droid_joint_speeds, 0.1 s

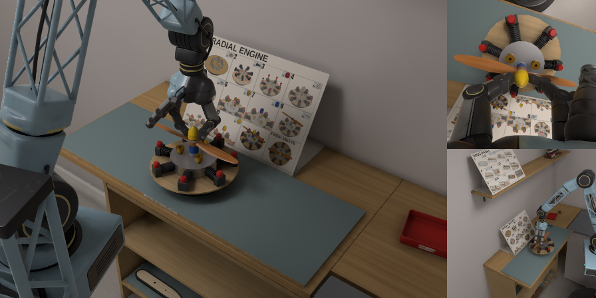R joints 28 17 15 124 -7 40 -90, 553 -132 1064, 0 0 -100, 15 99 0, 23, tips 0 -25 175, 30 115 165, 0 22 177, -30 114 166. Torso joints 561. Base. Camera -526 -553 1844, 77 24 -59, 31 -95 1

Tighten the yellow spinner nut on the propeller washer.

[-0.29, 0.00, -0.34, -0.01, 0.16, -0.01, 1.53, 0.94, 0.000, -0.020, 0.001, 0.000, -0.027, 0.016, 0.000, 0.025, 0.006, 0.000, -0.025, 0.013, 0.000, 0.000, 0.000, 0.00]
